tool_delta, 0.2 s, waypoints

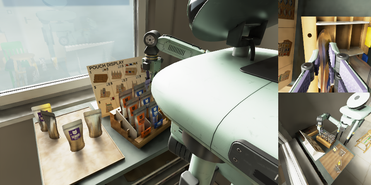R 61 401 821, 0 100 0, 70 0 -72, 14. Base. Camera 585, 0 48 88, 100 0 0

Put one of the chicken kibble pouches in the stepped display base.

R504501501500500500499 B500500500
